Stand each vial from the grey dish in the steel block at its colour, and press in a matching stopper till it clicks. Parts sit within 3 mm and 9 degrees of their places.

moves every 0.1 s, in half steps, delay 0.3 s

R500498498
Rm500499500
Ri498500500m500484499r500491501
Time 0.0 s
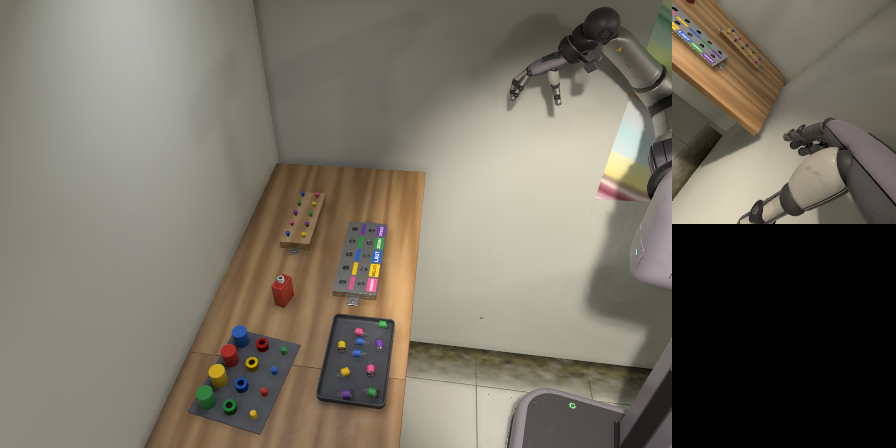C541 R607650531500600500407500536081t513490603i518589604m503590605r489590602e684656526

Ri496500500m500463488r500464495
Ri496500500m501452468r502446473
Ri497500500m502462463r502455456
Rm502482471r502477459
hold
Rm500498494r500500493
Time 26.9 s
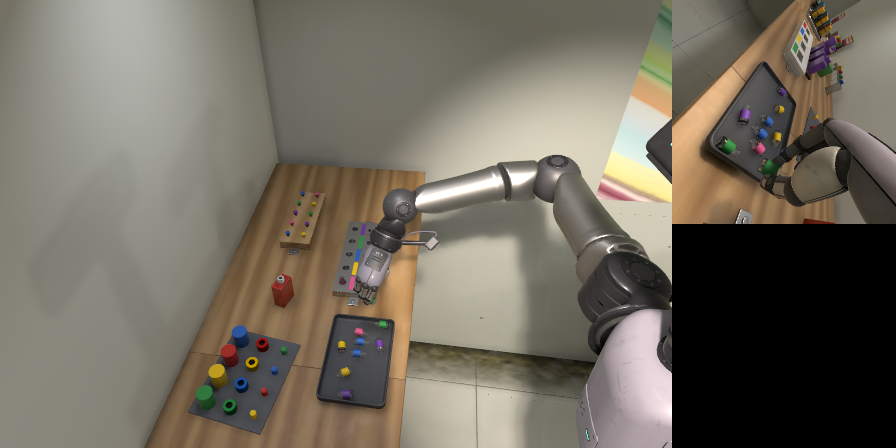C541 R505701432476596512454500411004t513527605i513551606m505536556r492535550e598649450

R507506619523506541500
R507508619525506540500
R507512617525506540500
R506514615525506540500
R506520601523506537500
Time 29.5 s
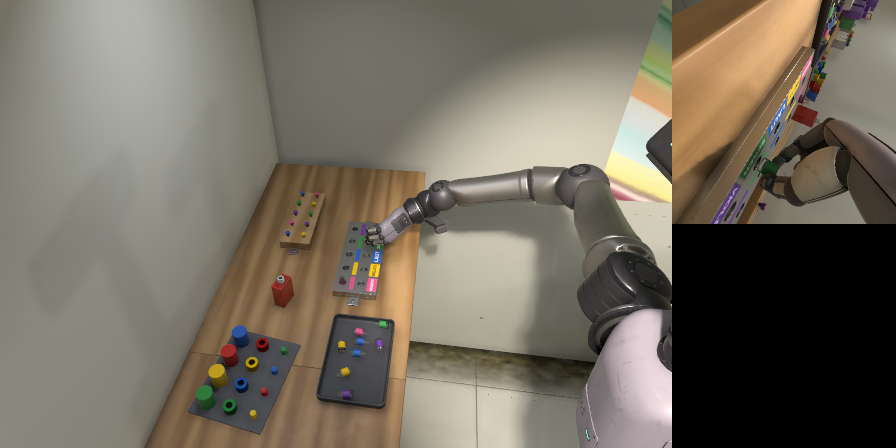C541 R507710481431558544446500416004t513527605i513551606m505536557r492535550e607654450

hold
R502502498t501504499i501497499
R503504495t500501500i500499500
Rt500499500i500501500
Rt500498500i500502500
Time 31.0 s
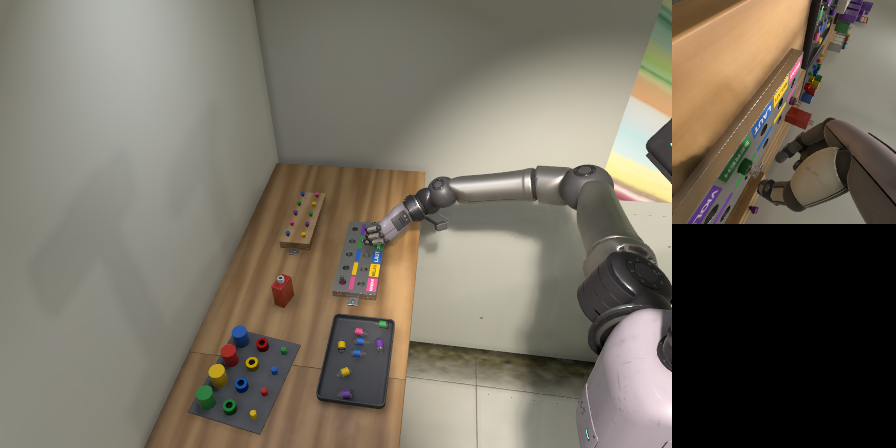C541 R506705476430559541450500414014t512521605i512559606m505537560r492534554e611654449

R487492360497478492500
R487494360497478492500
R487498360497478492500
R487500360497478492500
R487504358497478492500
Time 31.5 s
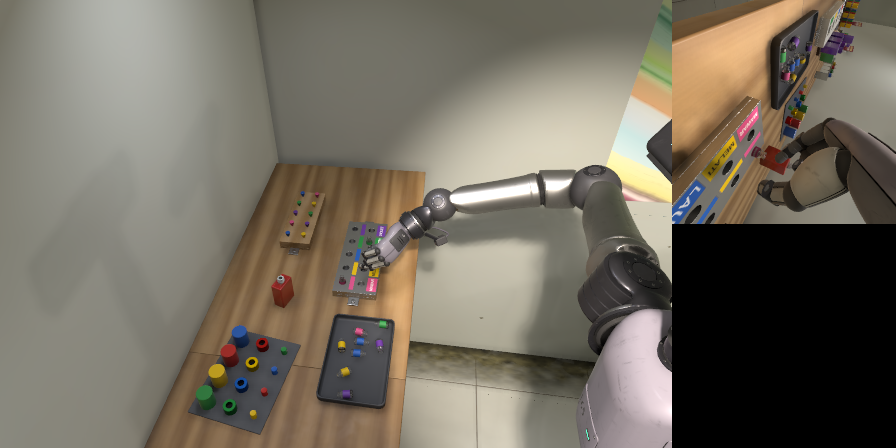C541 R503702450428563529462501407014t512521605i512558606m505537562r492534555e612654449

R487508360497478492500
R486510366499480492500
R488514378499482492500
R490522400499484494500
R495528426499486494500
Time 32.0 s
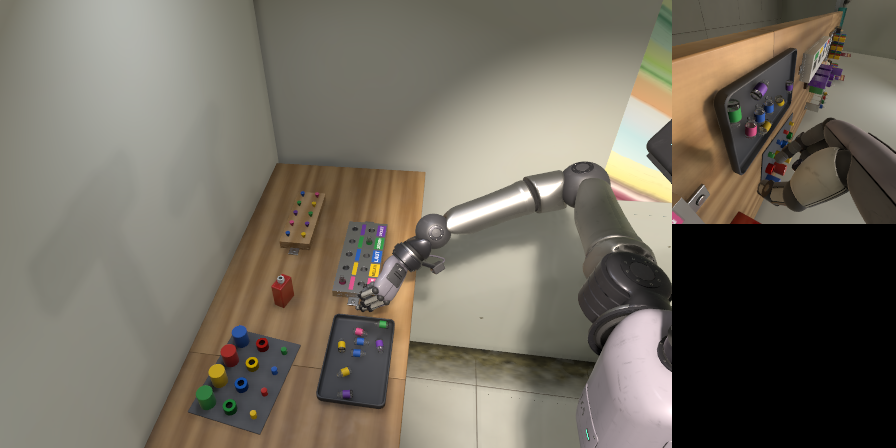C541 R501703421428568517477500403014t512521605i512558606m505537562r492534555e604652450

R496524456
hold
hold
R501498496
hold
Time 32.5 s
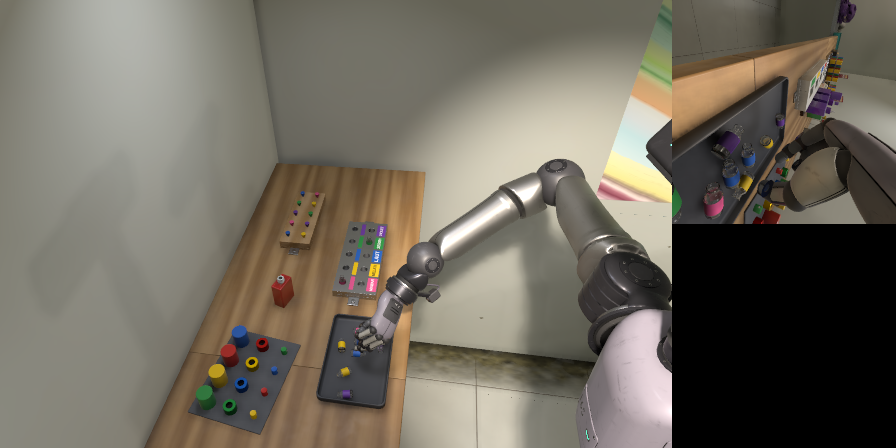C541 R499708404430571510486501401014t512521605i512558606m505537562r492534555e595651450

hold
hold
R499518496500498500500t500503500i500497500e495508497
R499534494498496500500e487512498
R499544494e486512499
R499540496500496500500e487510498
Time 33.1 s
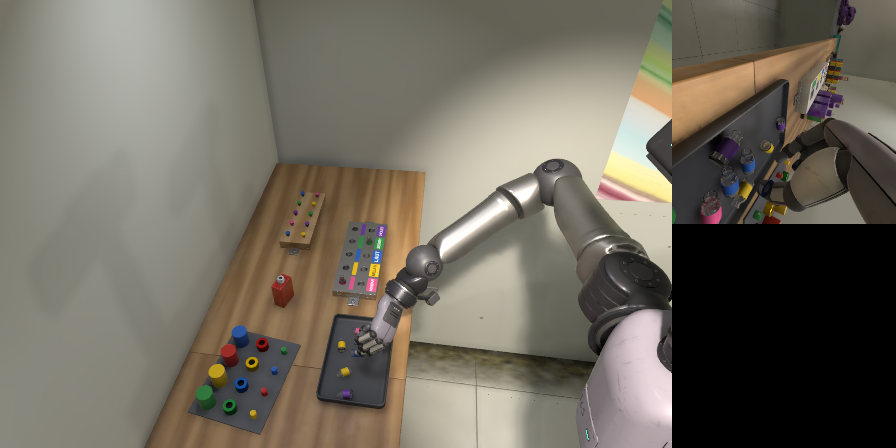C541 R499708404430571510486500401014t512521605i512558606m505537562r492534555e595651450

R500526498
hold
hold
hold
hold
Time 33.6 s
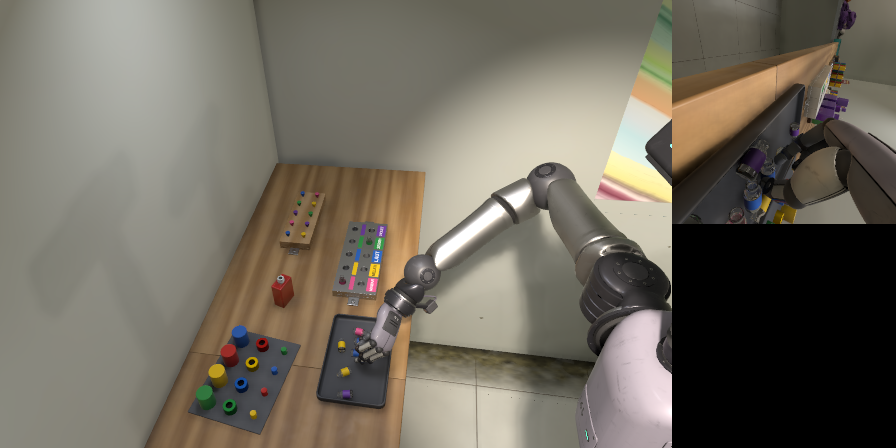C541 R499715404430571508489500401009t512524605i512555606m505537562r492534555e592653450

hold
Rt500505500i501492500
hold
Rt500505500i501492500
Rt500503499i501495498
Rt501507498i502491497m500500499r500500499
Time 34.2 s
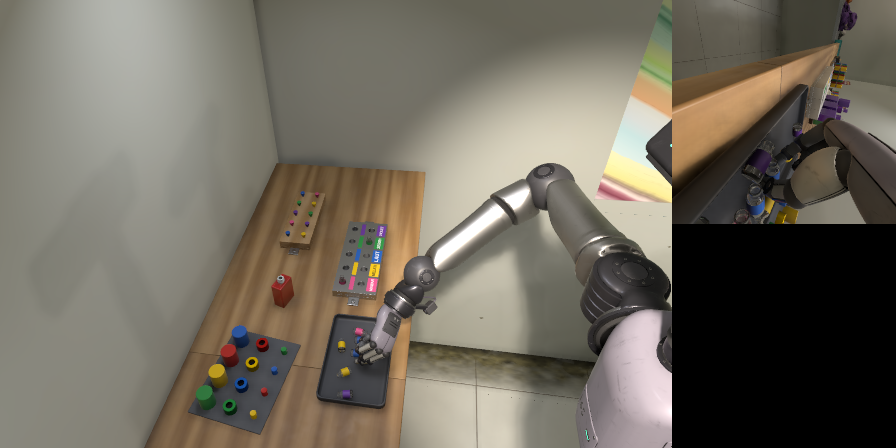C541 R499716404430571508489500401006t512525605i513552606m505537562r492534555e592653450

Rt501512496i502488495m500500497r500500497
Rt502514495i502487495
Rm500500497
Rt501512496m500500497r500500498
Rr500500498
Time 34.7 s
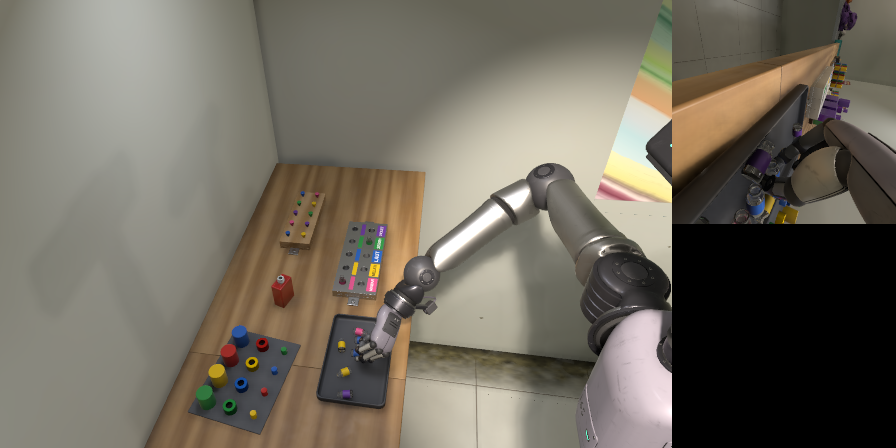C541 R499716404430571508489500401004t512526605i513549606m505537561r492534553e592653450

hold
Ri502488496m500500497r500500498
R501496496
R500480498500502500500t502511497i502490496r500501498
R500462498500504498500t502510498i502490497m500500498r500501498
R498448500498514490500t501509498i501491497m500500498
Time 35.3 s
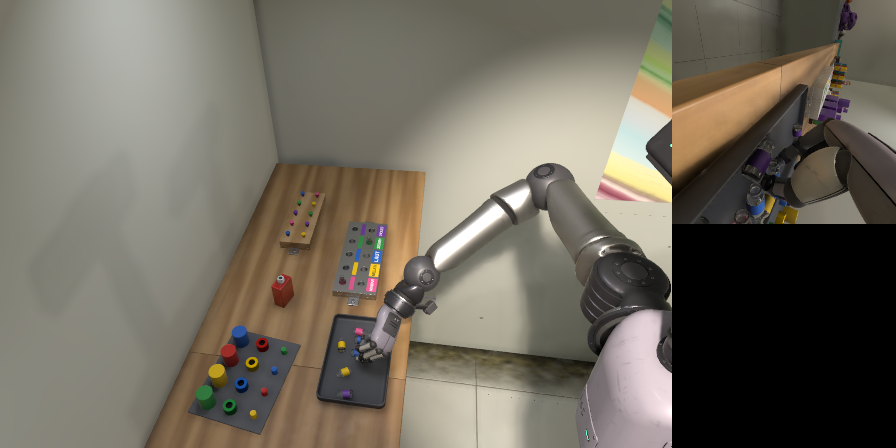C541 R499716403430571508489500401004t512526604i513549606m506537556r492534550e592653450

R497444505496524480500m500501498r500501499
R495450517493534475500i501491497
R491458530493540471500
R491468540491542471500
R492472546488540470500
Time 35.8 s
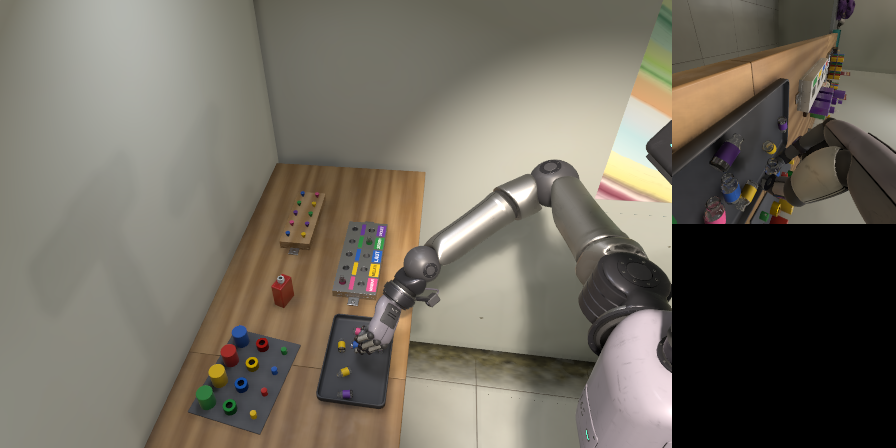C541 R498707405437576513479500402004t513526605i513549606m506538553r492535548e594650450

R492474548487540472500
R492474548487540472500t501508498i501492498m500500501
R490476548485540474500
R491478550485540474500
R491482552483538475500
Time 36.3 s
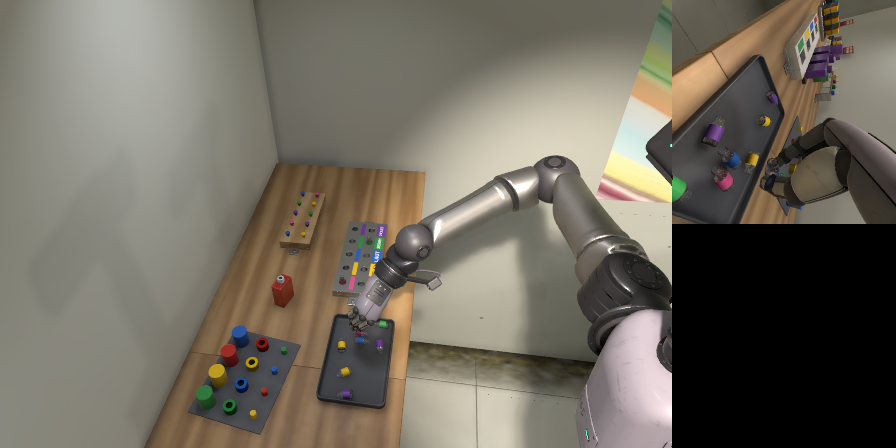C541 R498702414459589522452499412005t513526605i513549606m506538553r492535548e593648450

R493484552481538475500
R493486554480540477500
R493488554478540480500
R492490556476540480500
R492492556476538482500
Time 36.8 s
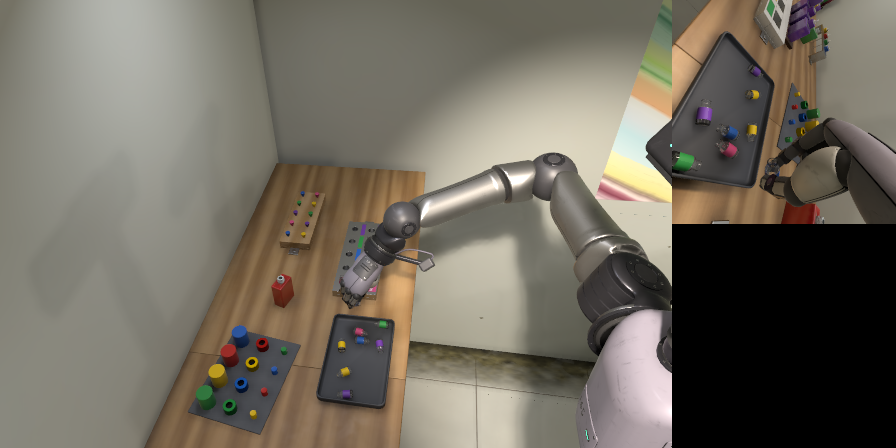C541 R497699425481597518430500429005t513526605i513549606m506538554r492535548e591647450

R494496558474538482500
R494496558475540484500
R496498558473540485500
R494500558473540486500
R496502558472538489500
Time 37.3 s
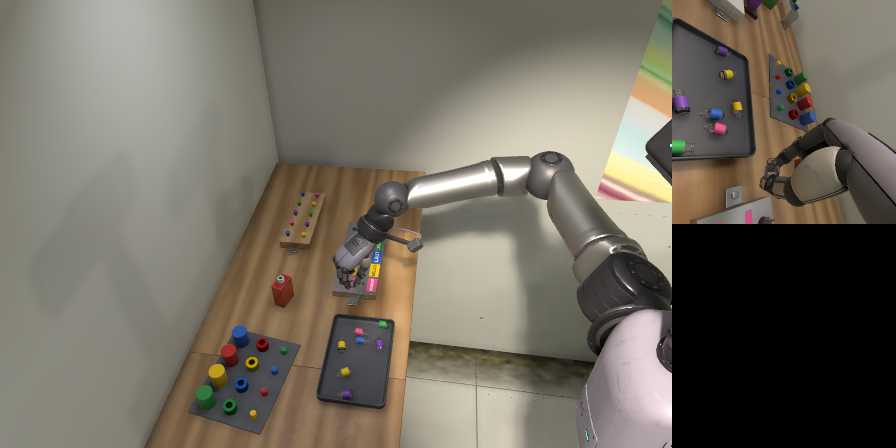C541 R496697436497600503413499451005t513526605i513549606m506538554r492535548e590646450

R496504558472538491500
R496504558472540493500
R496506558470540493500
R498508557471540495500
R498510557471538497500
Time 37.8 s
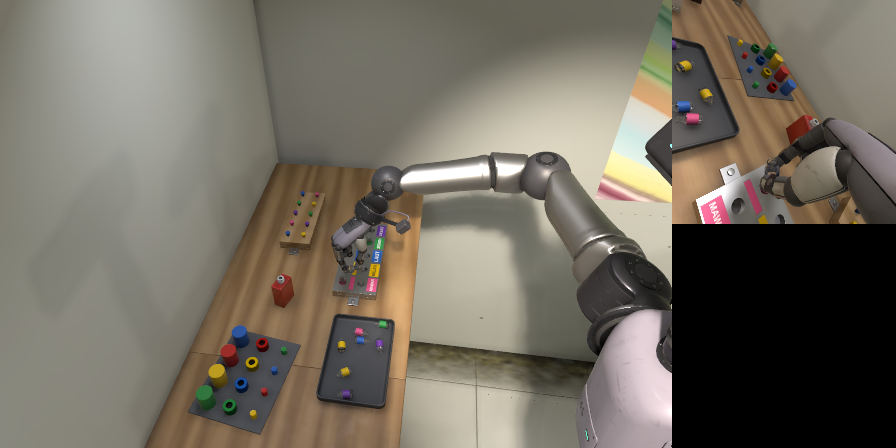C541 R495698448504598483403499476005t513526605i513549606m506538554r492535548e588646450

R500510557469540499500
R500512557470540501500
R500514557470540503500
R500518557470538503500
R502520555470538505500
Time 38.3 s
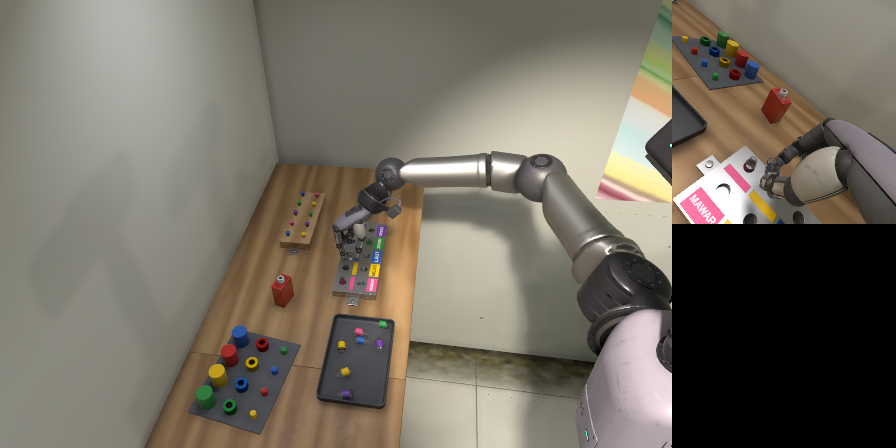C541 R495700459498592462400500504005t513526605i513549606m506538554r492535548e587647450

R501522553471540507500
R502528544471540509500
R503532538473538509500
R502526524481526507500
hold
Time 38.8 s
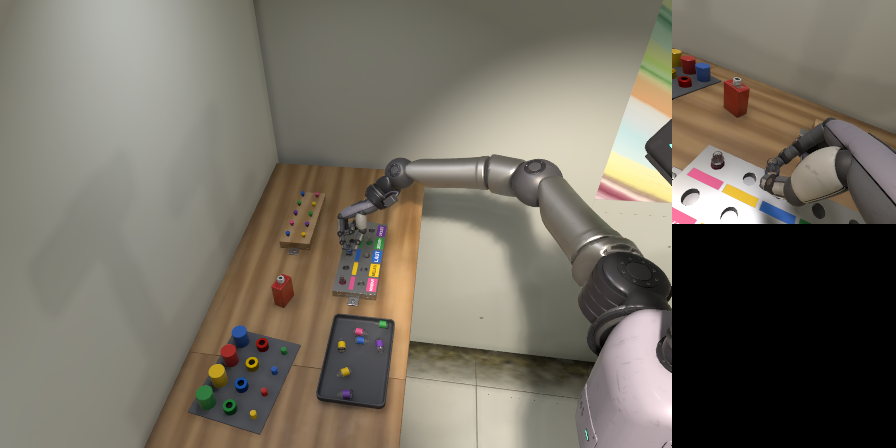C541 R494704470482582446405500531005t513526605i513549606m506538554r492535548e586650449

R500504502
hold
hold
hold
R500504500
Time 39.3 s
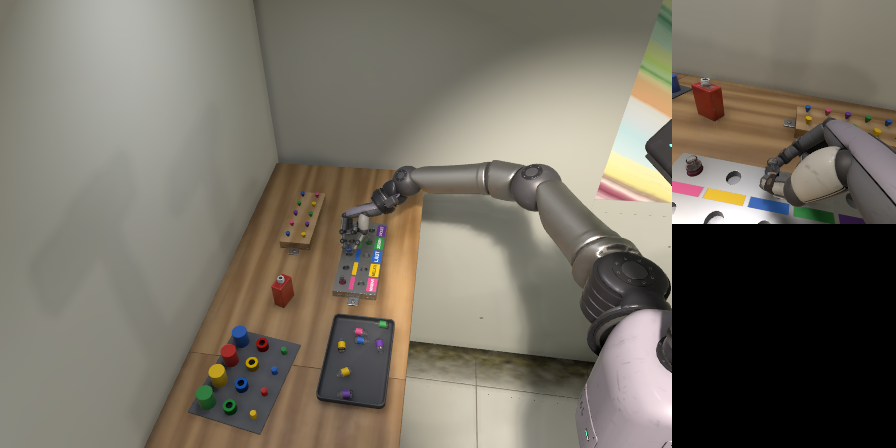C541 R494708473472576442409500542005t513526605i513549606m506538554r492535548e586653449

R500508500
R500514500
R500514500
R500516500
R500514500
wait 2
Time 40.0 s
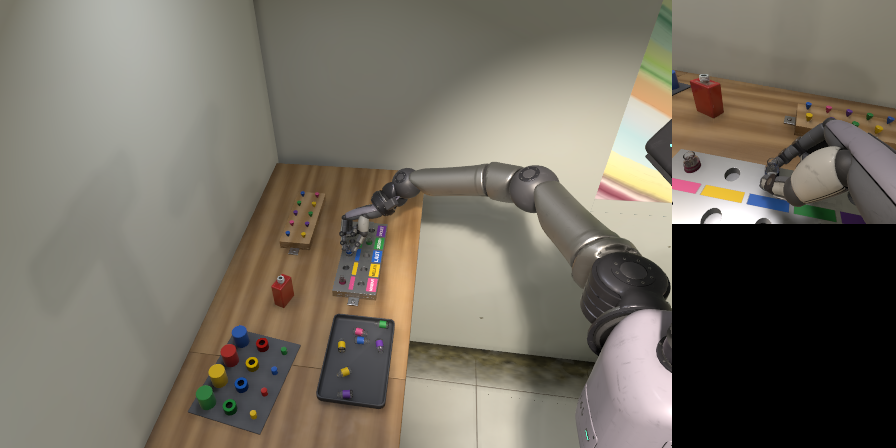C541 R494710473473576442409500542005t513526605i513549606m506538554r492535548e585653449

hold
hold
R502500498t500504499i501496499
R502502498t499500500i500499500
Rt500498500i500502500
Rt500497500i499503500
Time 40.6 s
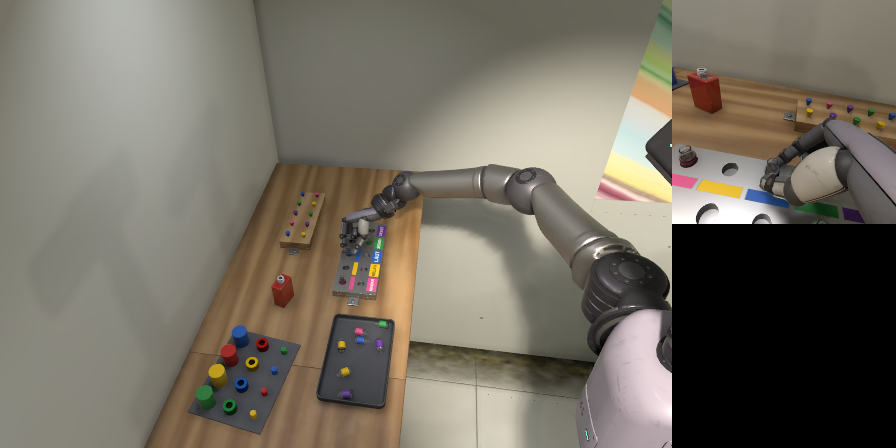C541 R494712474473576442409499542005t513526605i513549606m506538554r492535548e584654449

R502496498t500496500i499504500
R500492498t500492500i499510499m500500502r500499502
R500476498502502500500m500499503r500499504e514494501
R499462492506504497500t500498500i500506499r500499505e523488506
R499452472517510491500t499502500i500501500m500498504r500499505e550476509
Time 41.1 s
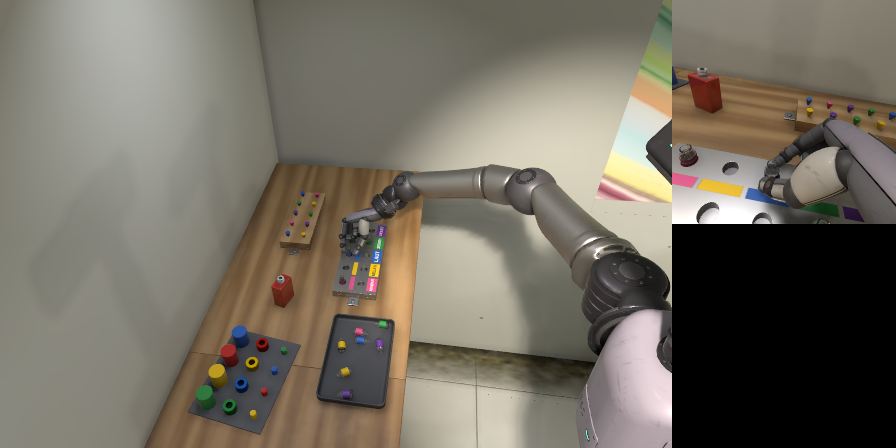C541 R494712474473576442409500542011t513522605i513554606m506538554r492535548e584654449

R501452447526516485500i500498500m500499504r500499504
R499460423533520482500t500502500m500500502
R496472409535522482500m500500502
R493480402535522482500m500500502
R492486400537522479500
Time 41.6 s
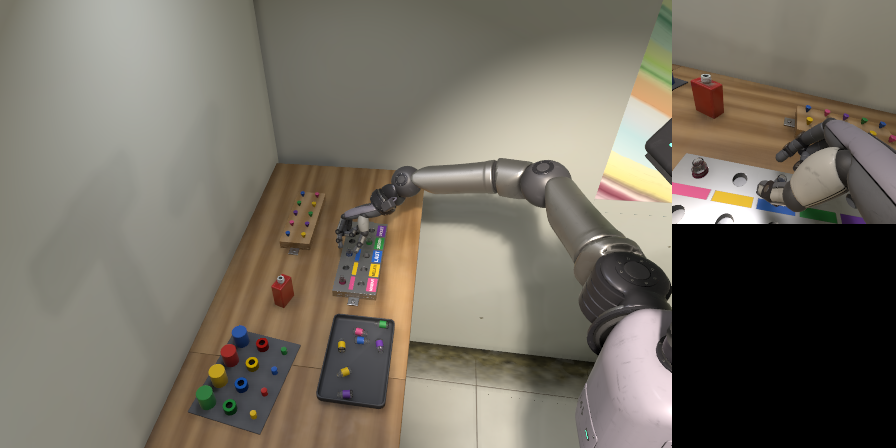C541 R494705468475584453413501548014t512520605i512558606m506536560r492533555e593650450

R492488400537524477500e477472496
R490488400537524477500m499501501r500500501e452464494
R490490400534526476500e429452488
R493492402534524474500
R492494400532524472500m500500501
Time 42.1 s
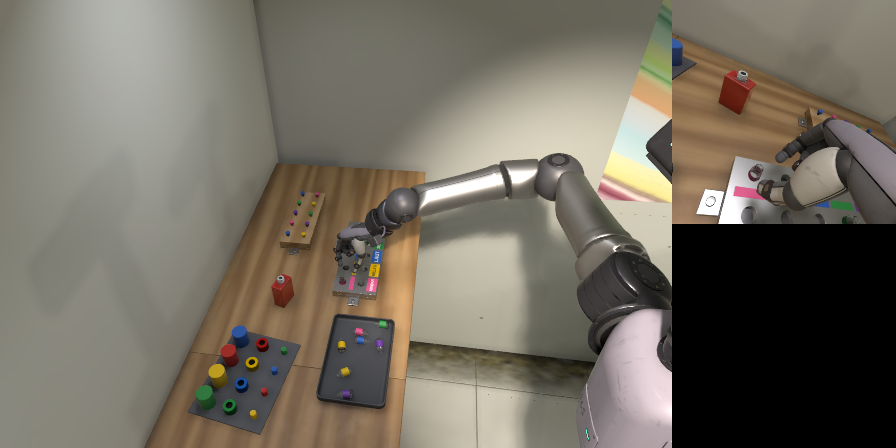C541 R493702448484596478421501561014t513521605i512558606m506536561r492533555e593646450

R492496400532524472500
R492498398531524470500
R492502398529524468500
R490504400527524467500
R490504400527524467500e378482406
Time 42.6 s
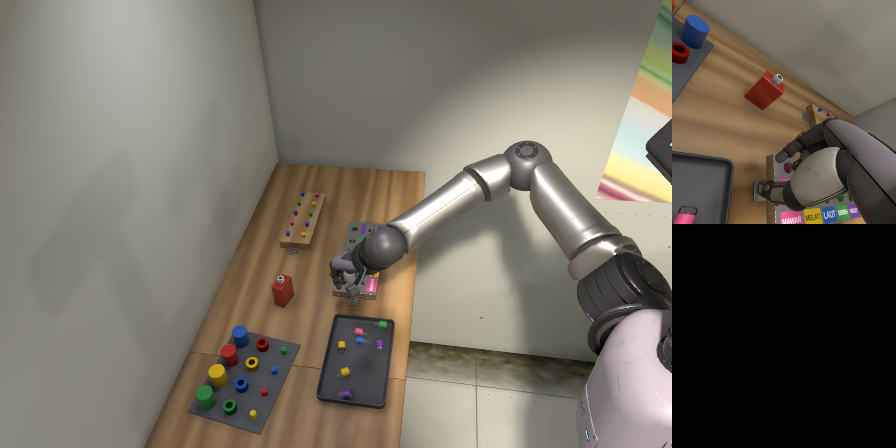C541 R492702429502600502433500574014t513521605i512558606m505536562r492533556e572635444

R492506400524522465500e384498399
R492508398524522465500
R492510400522522464500
R493514402522522464500
R493524414518522464500e425526375
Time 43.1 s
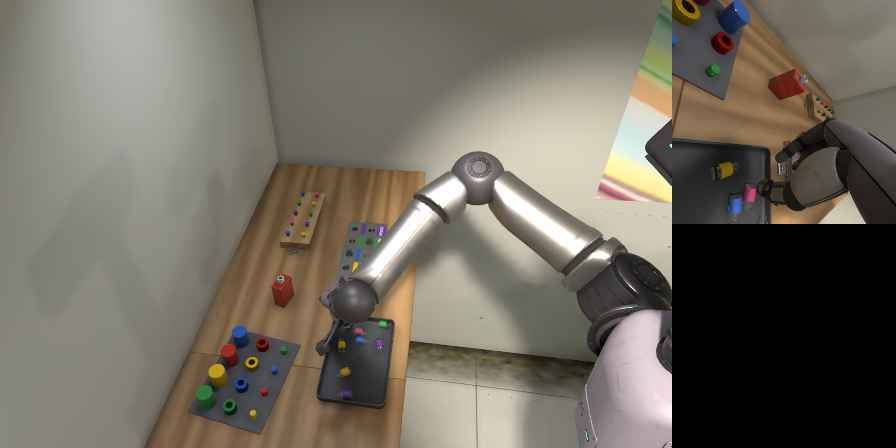C541 R490703410527595517446500584014t513521605i512558606m505536562r492533556e547631425

R495530428517518469500e441528385
R496526452511514480500e463522417
R499514474
hold
R502500500500500498500
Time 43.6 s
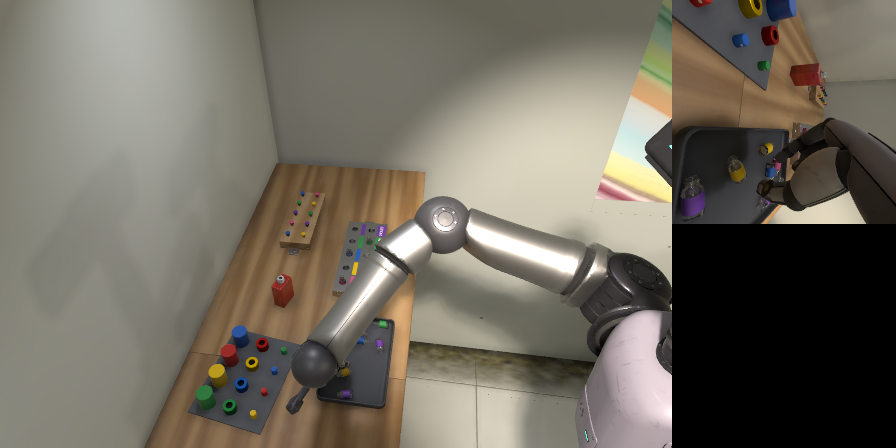C541 R489707394551583523458500591014t513521605i512558606m505536562r492533556e532636402

R502498500
hold
hold
hold
hold
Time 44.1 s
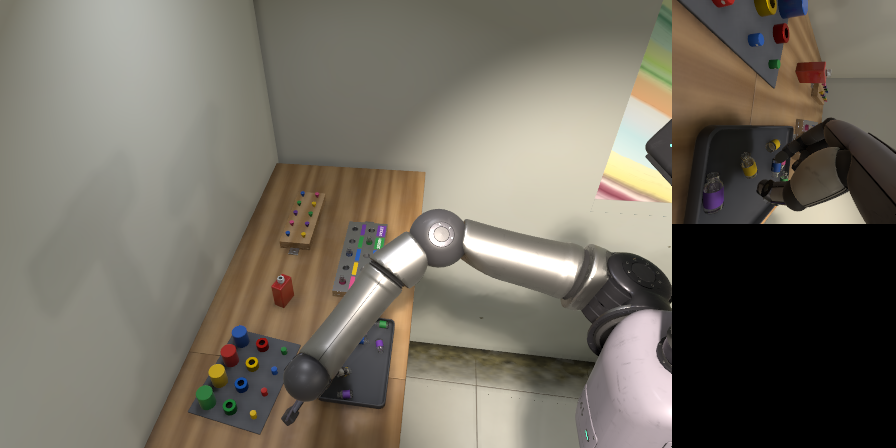C541 R489708393553582523459500591014t513521605i512558606m505536562r492533556e531636400

R502498500
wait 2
R504516501500498502500t500501500i500499500e497500492
R504534501e496504487
R504542501
R502538500
R502526500500498500500
hold
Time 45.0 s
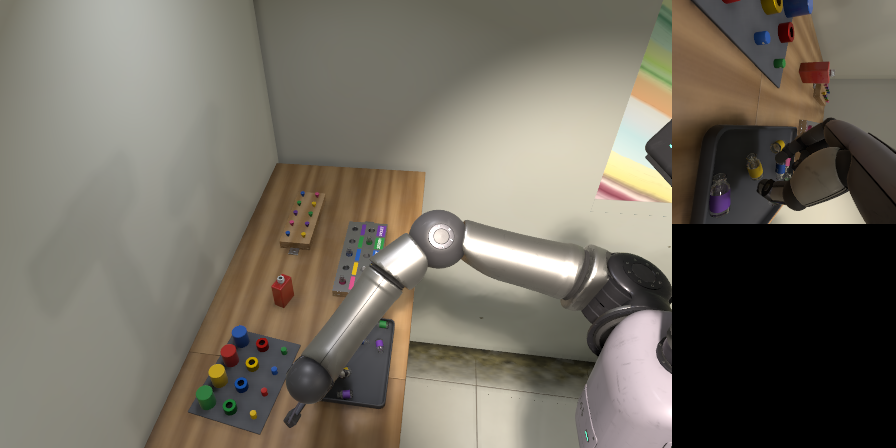C541 R490712393552582524458500591013t513521605i512558606m505536562r492533556e531637399

R502504498
hold
hold
Rt500506500i501494500
hold
Rt500506500i501494500
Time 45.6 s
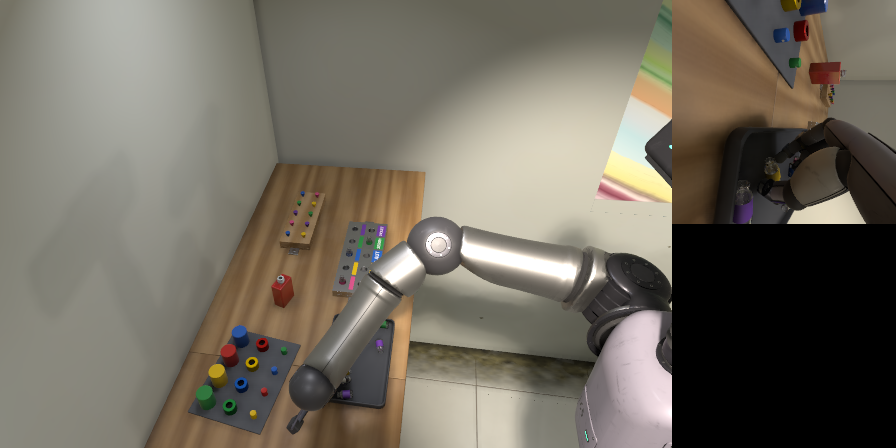C541 R490716394552582524458500591013t513522605i512557606m505536562r492533556e530638398

Rt500506500i500494500
Rt500503500i500496500
Rt500505498i500494498m500500499r500500499
Rt501510496i502490496m500500497r500500498
Rt501507497i501493497r500500497
